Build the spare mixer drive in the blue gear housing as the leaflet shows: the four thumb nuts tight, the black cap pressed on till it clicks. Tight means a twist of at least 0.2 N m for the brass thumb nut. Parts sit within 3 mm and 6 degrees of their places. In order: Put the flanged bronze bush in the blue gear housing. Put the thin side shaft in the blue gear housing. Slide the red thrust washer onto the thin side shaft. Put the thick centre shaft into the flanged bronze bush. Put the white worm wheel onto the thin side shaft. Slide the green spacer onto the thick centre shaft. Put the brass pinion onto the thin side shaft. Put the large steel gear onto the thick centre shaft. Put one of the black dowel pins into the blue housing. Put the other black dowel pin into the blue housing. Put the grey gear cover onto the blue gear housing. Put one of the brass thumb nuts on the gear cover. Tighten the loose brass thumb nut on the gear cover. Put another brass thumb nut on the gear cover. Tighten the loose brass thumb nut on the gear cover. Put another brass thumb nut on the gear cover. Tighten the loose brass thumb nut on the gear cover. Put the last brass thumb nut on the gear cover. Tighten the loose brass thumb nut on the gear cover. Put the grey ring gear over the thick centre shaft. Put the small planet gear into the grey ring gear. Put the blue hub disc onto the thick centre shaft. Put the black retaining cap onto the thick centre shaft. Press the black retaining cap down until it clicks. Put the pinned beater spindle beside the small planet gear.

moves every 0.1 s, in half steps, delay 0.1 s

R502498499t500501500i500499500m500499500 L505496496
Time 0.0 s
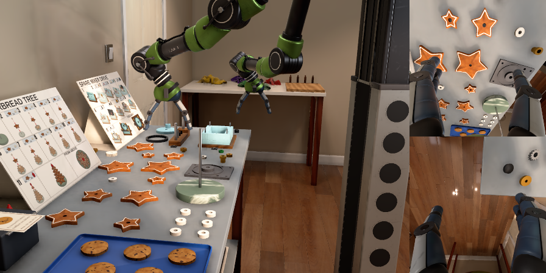C514 R556588729500600500400500501126t500425646i512574647m488574647e576525651 L468577597500600500600500499126t500575645i512426647m488426647e518484557

R500494494500498500500t500509500i500491500m500491500 L500502494503502503500
R499486487500496500500t500512500i500488500m500488500 L492508491504506507500
R493480471500492500500t500511499i500489499m500489499 L482520479509512516500
R488476452500488500500t500510499i500490499m500490499 L473528466512518526500
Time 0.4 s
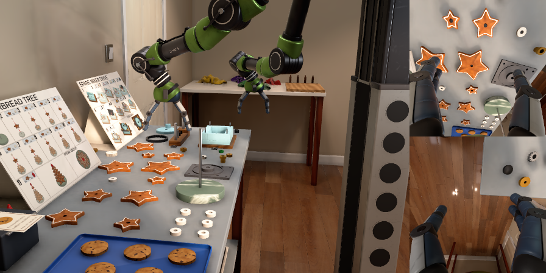C514 R555587728500600500400500500111t500435646i512563647m488563647e576525651 L467578597498600501600502497126t500575645i512426647m488426647e518485557

R483478438500484500500t500511500i500489500m500489500 L476528452515524535500
R481482429500482500500t500512500i500488500m500488500 L487516440513526539500
R481486429501480502500t500512500i500488500m500488500 L499506432511526540500
R480488425500478500500t500512500i500488500m500488500 L511492424509526540500
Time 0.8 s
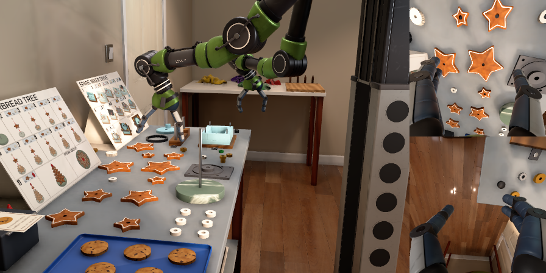C514 R552584718500600500400500491084t500449645i512550647m488550647e579527643 L462582590481598510597521485126t500575645i512426647m488426647e528501548

R477490416500472500500t500512500i500488500m500488500 L530474416507526542500
R474490406500466500500t500512500i500488500m500488500 L546456407506526543500
R469492394498460501500t500512500i500488500m500488500 L561442399501528541500
R465492384498454501500i500492500m500492500 L567436394495534539500
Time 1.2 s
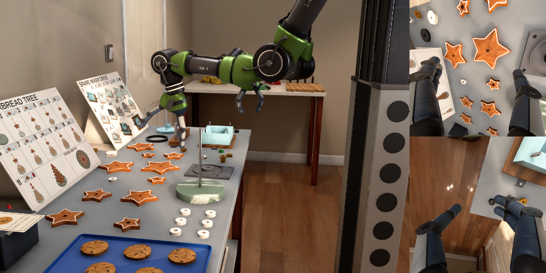C514 R548583705500600501403501475055t500463646i512536647m488536647e583528633 L466578576461590518586543473126t500575645i512426647m488426647e548518535

R464494380498450501500t500506499 L557448389481546530500
R463496378498446501500t500502500i500498500m500498500 L540468388466560522500
R464498380498444501500t500504499i500497499m500497499 L526484387455570510500
R464498380498442501500t500512497i500491498m500491498 L519494385448574498500
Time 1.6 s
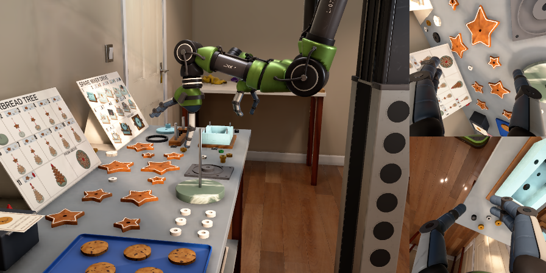C514 R542582686500600500414500449042t500470645i512530647m488530647e592529623 L474571559452585521567551447126t500575645i512426647m488426647e567526525

R464500380498442501500t500501500i500499500m500499500 L516498382446572486500
R464500380498442501500t500507499i500494499m500494499 L518500378445568476500
R464502380498442501500t500496502i500501501m500501501 L519500369451560466500
R464502380498442501500 L519502364457554457500
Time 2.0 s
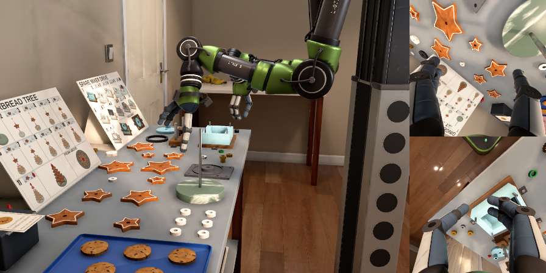C514 R536582666501600501434501424030t500477644i512524646m488524646e603527620 L477571540466593513541527413126t500575645i512426647m488426647e571527522

R463504381498442501500 L518504357468544451500
R463506381498442501500 L518508351478538450500
R463508378498444501500 L518512351487538461500
R463508378498444501500 L520516355492542475500
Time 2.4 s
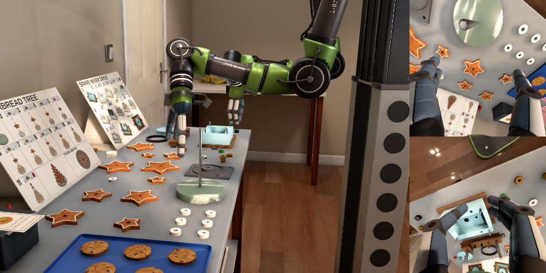C514 R530583647500600501462501407035t500473646i512525646m488525646e609526625 L481572517493600502521504402126t500575645i512426647m488426647e567527520

R463510376497446500500 L520520371495542488500
R463510376497450500500 L519522388497536497500
R463514376497452500500 L515522417497526500500
R461516377498456501500 L509522444498518501500
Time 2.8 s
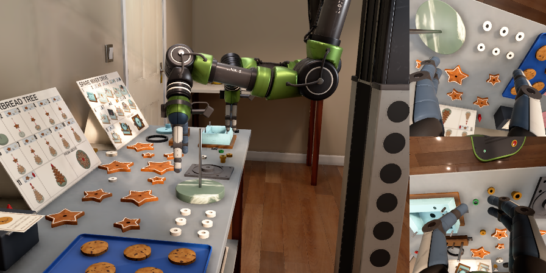C514 R524584627500600501491501400035t500473646i512525646m488525646e606527631 L485575496501600501499501400126t500575645i512426647m488426647e570527517

R462520384498460501500 L505518469
R465524393496468501500
R473530415497476500500 L502504496498502501500
R482534436497482500500 L502500499
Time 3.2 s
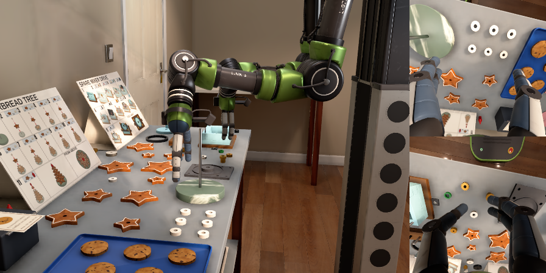C514 R518588609500600501512501401035t500473646i512525646m488525646e597528632 L485578491500600501494501400126t500575645i512426647m488426647e572528516

R490532464 L503498500
R495526483
R500520494
R502512499
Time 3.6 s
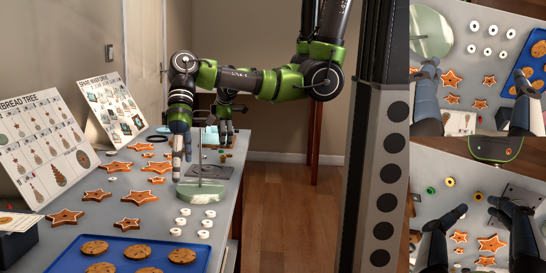C514 R516593603500600500518500402035t500473646i512525646m488525646e593529630 L485578491500600500493500400126t500575645i512426647m488426647e572528516

hold
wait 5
R504500502 L503498500
hold
hold
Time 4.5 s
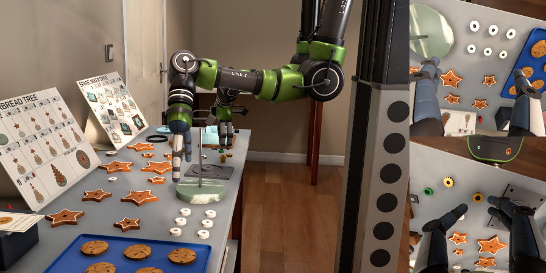C514 R516594603500600500518500402035t500473646i512525646m488525646e592529630 L485578491500600500493500400126t500575645i512426647m488426647e572528516

R503498500
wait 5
R501506502
R503514503
R503526503
R501536502
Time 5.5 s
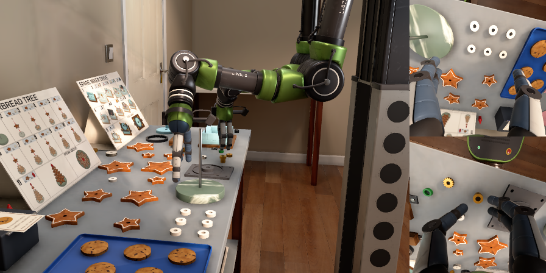C514 R516595603500600500518500402035t500473646i512525646m488525646e593529630 L485578491500600500493500400126t500575645i512426647m488426647e572528516

R501540502
R503538500
R503530500
R503522500
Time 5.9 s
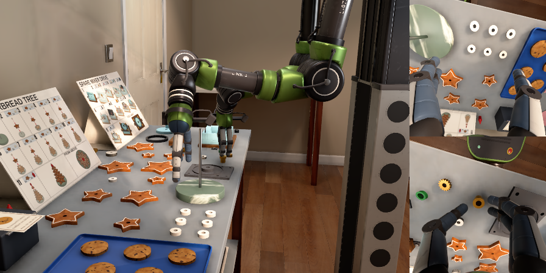C514 R516600603500600500518500402035t500473646i512525646m488525646e592529629 L485578491500600500493500400126t500575645i512426647m488426647e572528516

R500514500
hold
hold
R503500500
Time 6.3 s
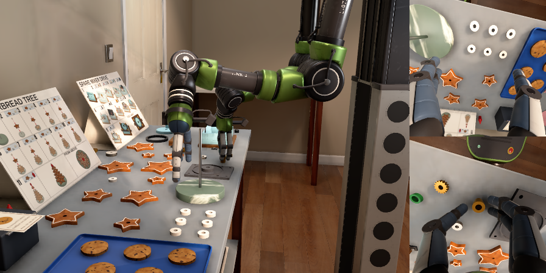C514 R516604603500600500518500402035t500473646i512525646m488525646e591529629 L485578491500600500493500400126t500575645i512426647m488426647e572528516

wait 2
Rt500505500i500495500m500495500
hold
Rt500505500
Rt500505500i500495500m500495500
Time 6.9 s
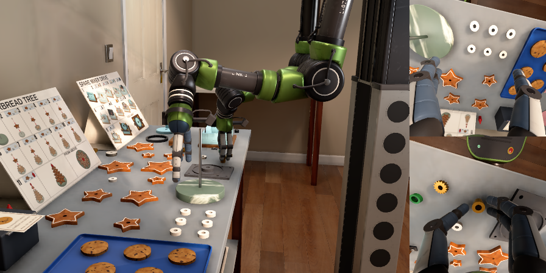C514 R516604603500600500518500402029t500477646i512522646m488522646e591529629 L485578491500600500493500400126t500575645i512426647m488426647e572528516

Rt500505500i500495500m500495500
Rt500505500
Rt500505500i500495500m500495500
Rt500500499i500495500m500499500
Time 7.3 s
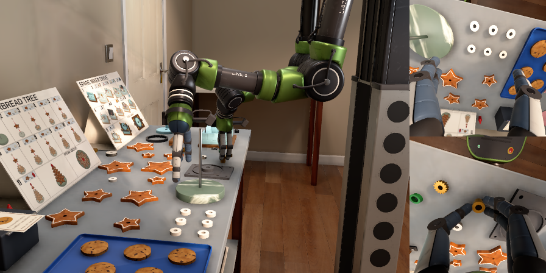C514 R516604603500600500518500402018t500482646i512517646m488518647e591529629 L485578491500600500493500400126t500575645i512426647m488426647e572528516

Rt500499500i500495500m500500499
Rt500506498i500498499m500496499
R501500502t500515495i500494497m500490497
Rt500518493i500491496m500488496
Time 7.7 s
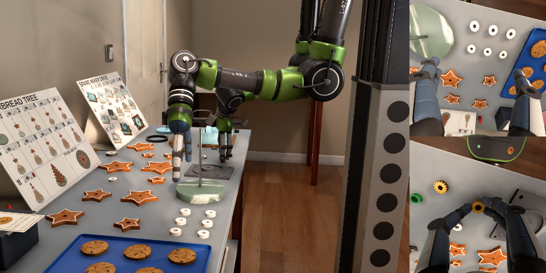C514 R516604603500600500518500402016t500482646i512514647m488517646e591529629 L485578491500600500493500400126t500575645i512426647m488426647e572528516

Rt500515494i500490496m500487496
R503498500m500487495
R503494500i500489496m500486495
R503490500t500514494
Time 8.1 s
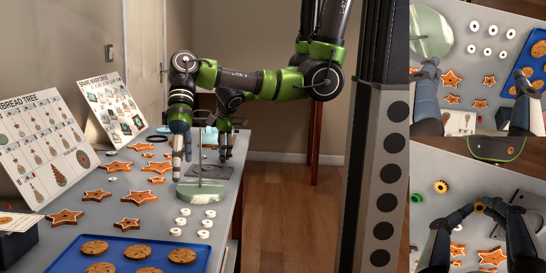C514 R516604603500600500518500402013t500485645i512514646m488517647e591529629 L485578491500600500493500400126t500575645i512426647m488426647e572528516

R500482500
R500478500t500515493i500489495m500485494
R501472502t500515494
R503468500
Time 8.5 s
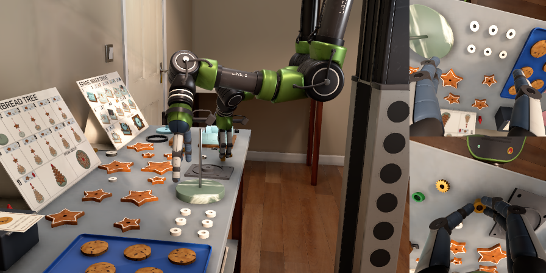C514 R516602603500600500519500402013t500486645i512514646m488517647e592529629 L485578491500600500493500400126t500575645i512426647m488426647e572528516

R503466500
R503468500500498500500
R501472502
R501478502
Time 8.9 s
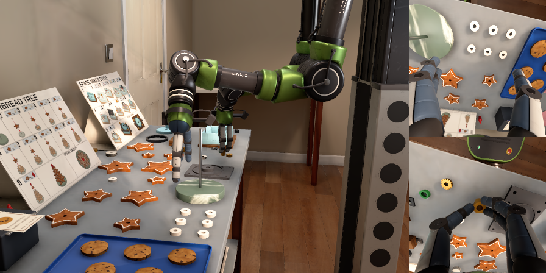C514 R516597603500600500519500402013t500485645i512514646m488517647e593529630 L485578491500600500493500400126t500575645i512426647m488426647e572528516

hold
R503492500
hold
hold
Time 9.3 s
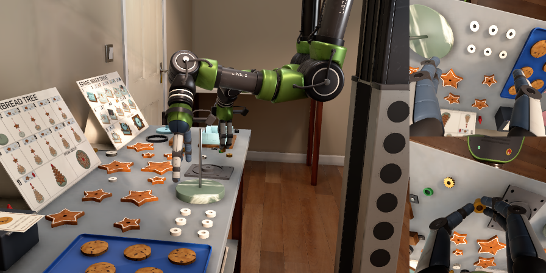C514 R516594603500600500519500402013t500485645i512514646m488517647e593529630 L485578491500600500493500400126t500575645i512426647m488426647e572528516

hold
R503486503
R501472507
R501454523
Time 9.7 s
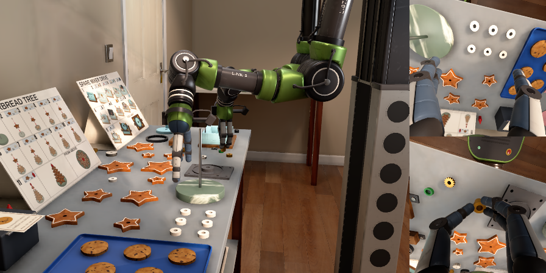C514 R516593603500600500519500402013t500485645i512514646m488517647e593529630 L485578491500600500493500400126t500575645i512426647m488426647e572528516

R500440543498500501500
R499432572
R499430599
R500436625498500501500i500489496m500484494
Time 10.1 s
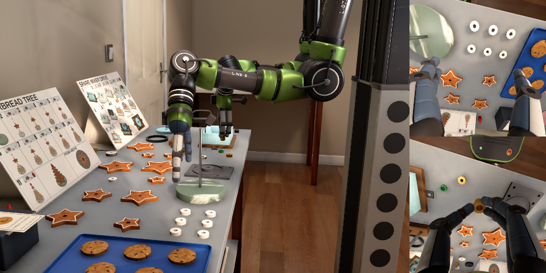C514 R515584611500600499519499402013t500485645i512514646m488517647e596528631 L485578491500600500493500400126t500575645i512426647m488426647e572528516

R501444640497500503500t500517493i500487495m500482493
R500454652t500519491i500486494m500481492
R501464656498500504500
R499472660
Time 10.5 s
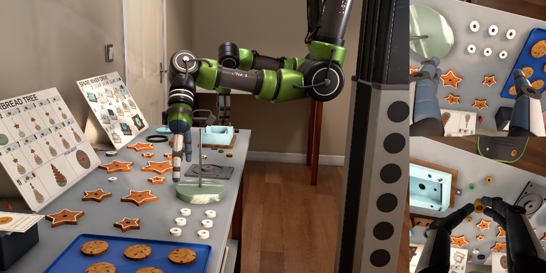C514 R515576630499600497519497402012t500486645i512514646m488517647e604527630 L485578491500600500493500400126t500575645i512426647m488426647e572528516

R499480657500500503500t500518492
R500490652
R499498639500500503500
R499510615
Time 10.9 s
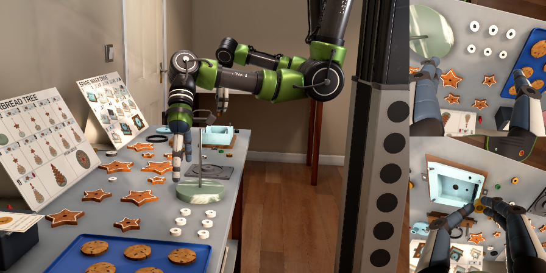C514 R514572658498600495519495402012t500486645i512513646m488517647e603527624 L485578491500600500493500400126t500575645i512426647m488426647e572528516

R501520587 L503498500
R501526552
R501526526 L503498500
R501520510
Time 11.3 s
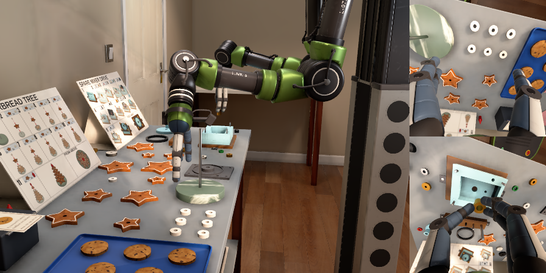C514 R514575671497600494519495402012t500486645i512513646m488517647e598528623 L485578491500600500493500400126t500575645i512426647m488426647e572528516

R501514502
hold
hold
hold
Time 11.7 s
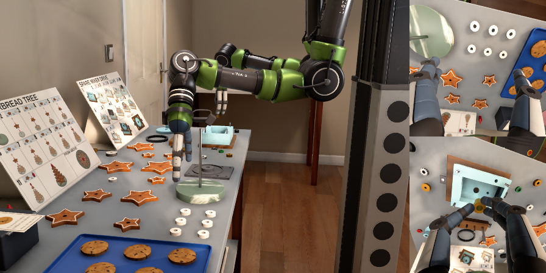C514 R514578672497600495519496402012t500486645i512513646m488517647e598528623 L485578491500600500493500400126t500575645i512426647m488426647e572528516

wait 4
R501508502
R501522504
R501546504
R501566504
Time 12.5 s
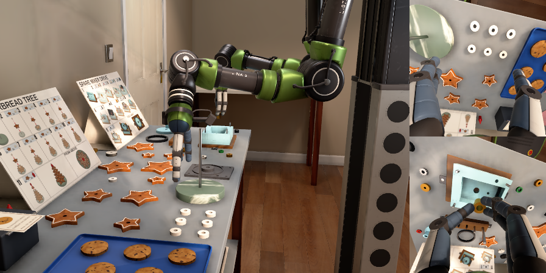C514 R514579672497600495520496402012t500486645i512513646m488517647e598528623 L485578491500600500493500400126t500575645i512426647m488426647e572528516

R503572503498500501500
R501570502
R503556500m500480491
R503542500
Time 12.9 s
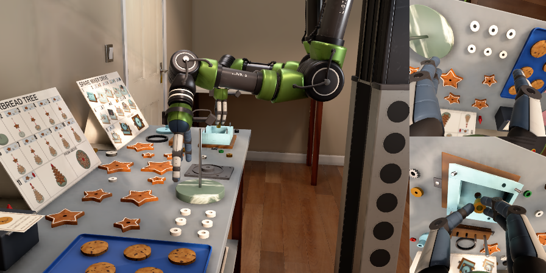C514 R514590673497600494519495402012t500486645i512513646m488517647e598528623 L485578491500600500493500400126t500575645i512426647m488426647e572528516

R502526499
hold
R500506500
hold
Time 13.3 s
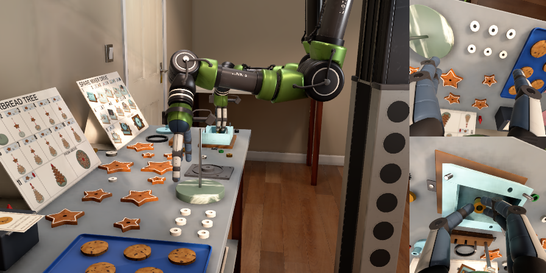C514 R514596673497600494519495402012t500486645i512513646m488516646e597528623 L485578491500600500493500400126t500575645i512426647m488426647e572528516

hold
R503498500
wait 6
R502502499
R502504499
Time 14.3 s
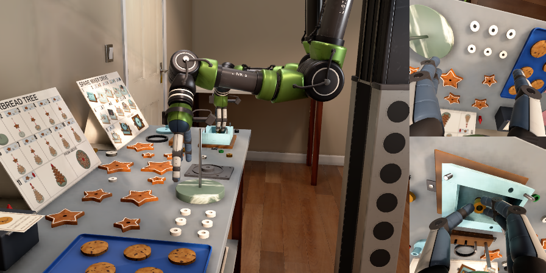C514 R514596673496600494519495402012t500486645i512513646m488516646e597528623 L485578491500600500493500400126t500575645i512426647m488426647e572528516

R502506499
R502506499
R502508499
R503508500
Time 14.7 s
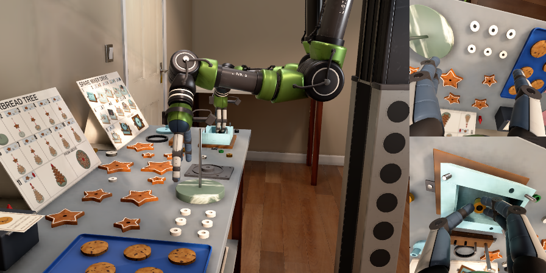C514 R514597672496600494519495402012t500486645i512513646m488516646e597528623 L485578491500600500493500400126t500575645i512426647m488426647e572528516

hold
R501502502
hold
hold
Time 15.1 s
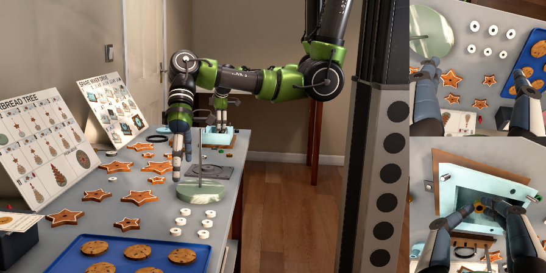C514 R514598672496600494519495402012t500486645i512513645m488516646e597528623 L485578491500600500493500400126t500575645i512426647m488426647e572528516

R506500500t500517493m500480491
hold
R508498501
hold
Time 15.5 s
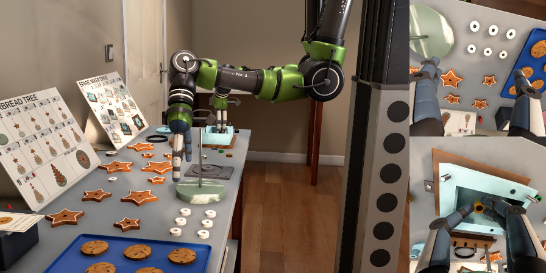C514 R514598673496600494519495402012t500485645i512513645m488516646e597528623 L485578491500600500493500400126t500575645i512426647m488426647e572528516

R506500500
R503500500
R499500498
R496500498
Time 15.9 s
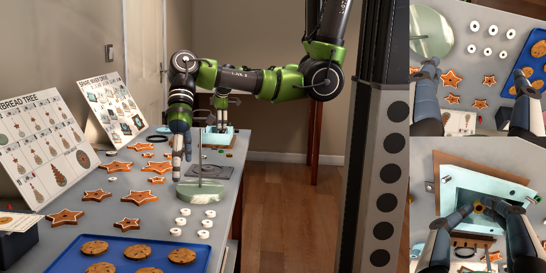C514 R514598673496600494519495402012t500485645i512513645m488516646e598528623 L485578491500600500493500400126t500575645i512426647m488426647e572528516

R494500500
R494500500
hold
hold
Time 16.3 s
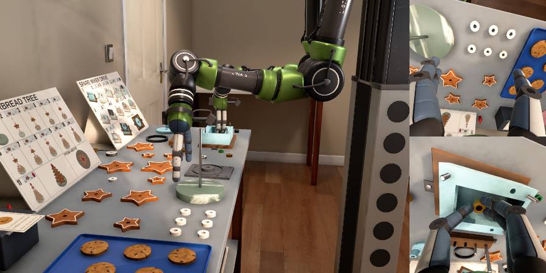C514 R513598672496600494519495402012t500485645i512513645m488516646e597528623 L485578491500600500493500400126t500575645i512426647m488426647e572528516

R503500500
R506500500t500519492i500488496
R506502500
hold
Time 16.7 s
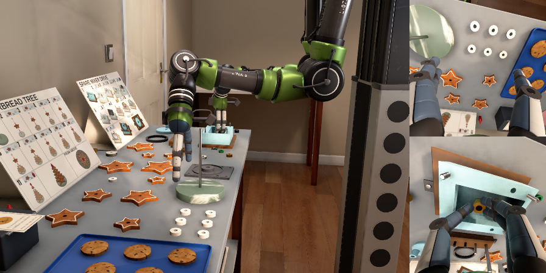C514 R513598672496600494519495402012t500485645i512513645m488516646e597528623 L485578491500600500493500400126t500575645i512426647m488426647e572528516

hold
R503500497
R505498496
R503498495
